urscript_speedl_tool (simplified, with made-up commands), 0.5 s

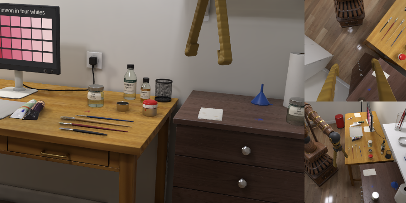R 171 172 1163, 0 100 0, -51 0 86, 140. Camera 490, 1 26 96, 100 -5 0

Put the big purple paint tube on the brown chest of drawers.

speedl(in_tool([0.028, 0.053, 0.013, 0.00, 0.00, -0.08]), a=5)
rq_move(73)
